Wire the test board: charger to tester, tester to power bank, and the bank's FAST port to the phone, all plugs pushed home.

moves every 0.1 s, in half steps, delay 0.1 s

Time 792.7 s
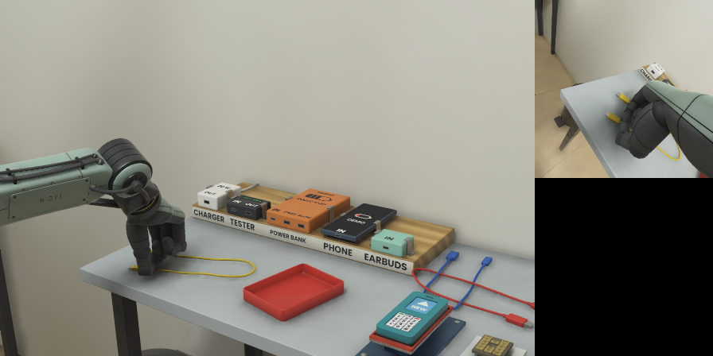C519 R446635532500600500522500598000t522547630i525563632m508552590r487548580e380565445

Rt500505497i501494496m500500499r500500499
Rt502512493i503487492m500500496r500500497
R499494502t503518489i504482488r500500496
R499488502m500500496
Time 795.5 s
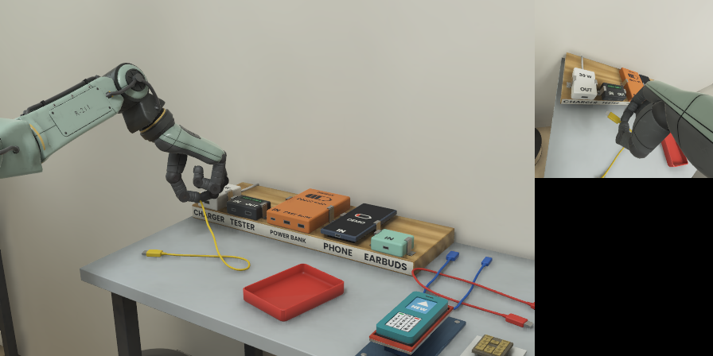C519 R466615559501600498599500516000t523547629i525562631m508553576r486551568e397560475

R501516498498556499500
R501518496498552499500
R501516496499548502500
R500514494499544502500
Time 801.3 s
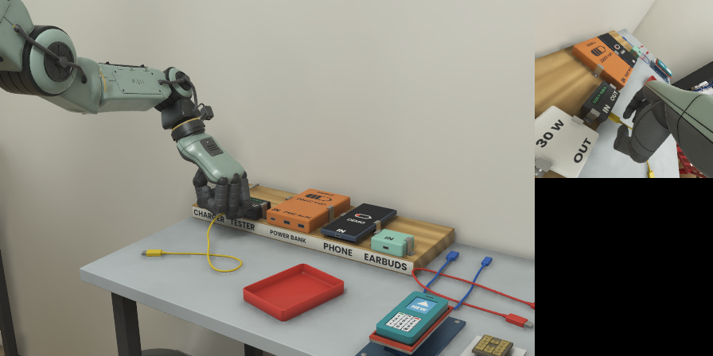C519 R473624567491600500579507440006t522538629i524575631m508553589r487548580e413539508

R490448487
R490434483
R484432476
R476436469
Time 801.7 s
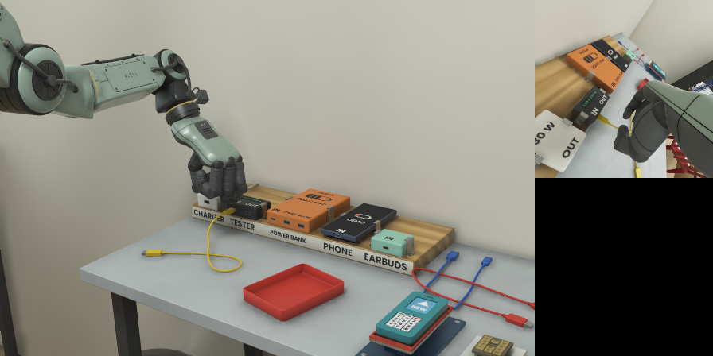C519 R471612563492600501580507440006t522538628i524574631m508553589r487548580e409546500

R476450469
R484468476
R492484488
hold
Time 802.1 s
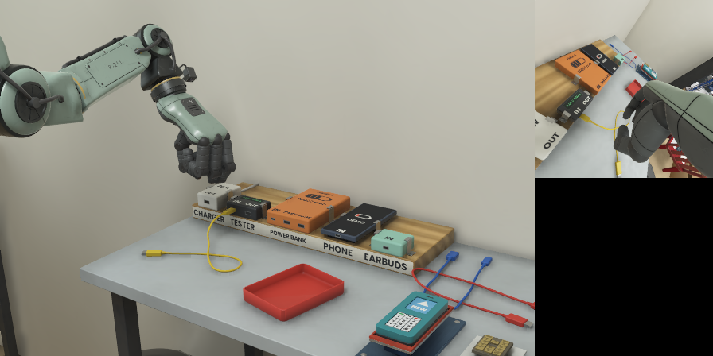C519 R466602557492600501580507440006t522538628i524574631m508553589r487548580e406550495

R500500500
hold
hold
R500506500e500506500
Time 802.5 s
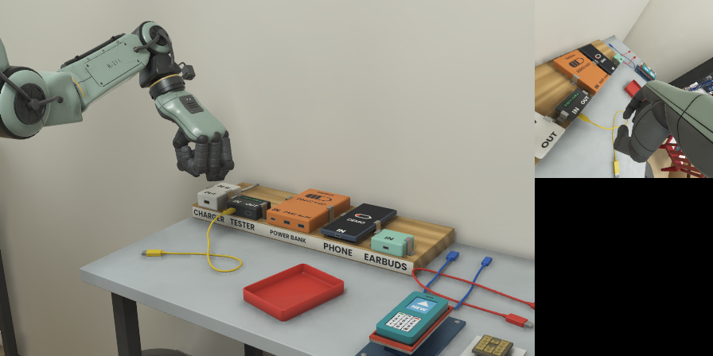C519 R466602557491600500580507440006t522538628i524574631m508553589r487548580e406550495

R500520500e500522500
R500536500e500536500
R500542500e500542500
R500538500e500540500
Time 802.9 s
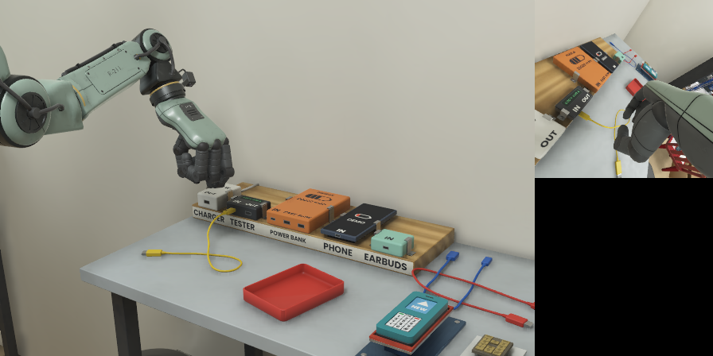C519 R466608557491600500579507440006t522538628i524574631m508553589r487548580e406556495

R500526500e500530500
hold
hold
hold
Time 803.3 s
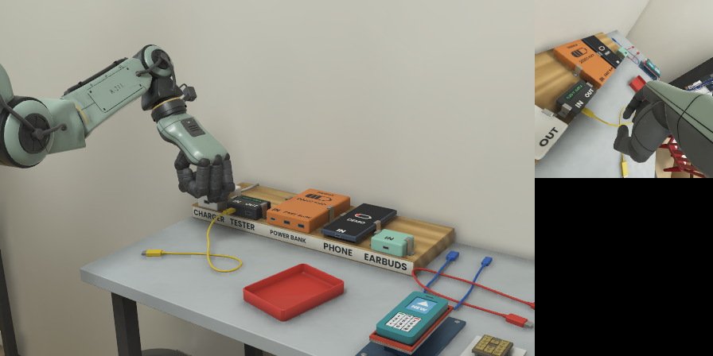C519 R466612557491600500579507440006t522538628i524574631m508553589r487548580e406560496

hold
R497502497500490500500
R495502496500480500500
R491502494501468498500
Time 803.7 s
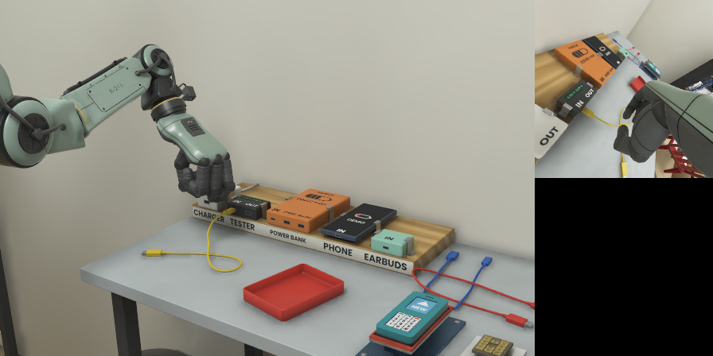C519 R466613557491600500582507444006t522538628i524574631m508553589r487548580e405562493

R489500496501456498500
R485502494501446498500
R484502492501440498500
R484504492501438496500
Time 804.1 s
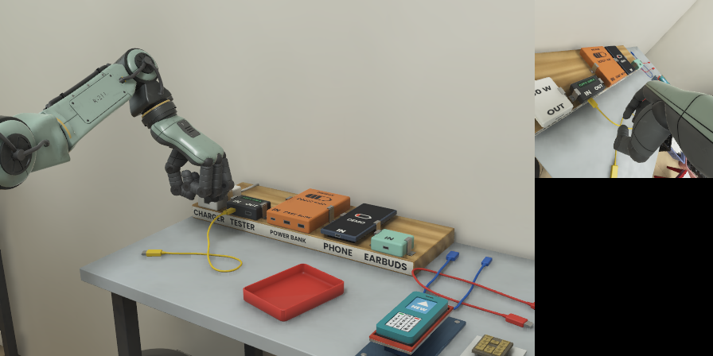C519 R463613556493600497597506477006t522538628i524574631m508553589r487548580e399568482

R484504492503438497500
R485504490503436499500
R485502490503436499500
R484502492503438499500
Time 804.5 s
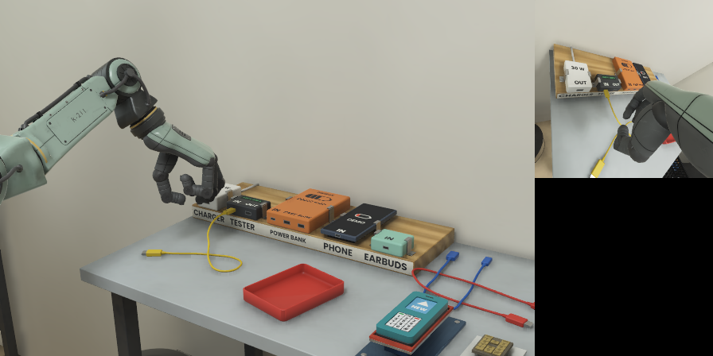C519 R460613554497600495597505525006t522538628i524574631m508553589r487548580e394573469

R484504492503438499500
R485504490504438500500
R485502490504438500500
R487502490502440501500
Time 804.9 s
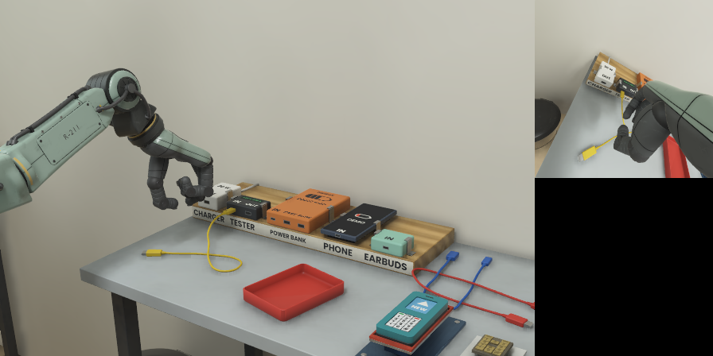C519 R457614552499600496574503567006t522538629i524574631m508553589r487548580e391575460

R487504490502442501500
R488504491504446501500
R490504494502452501500
R490506494502456501500
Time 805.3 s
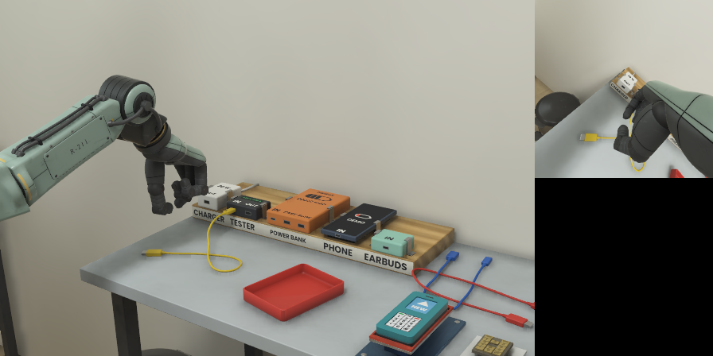C519 R454614550501600498539501592006t522538629i524574631m508553589r487548580e391575458

R490508494501460503500
R491516494501464503500
R493522495502466501500
R494532493499474502500
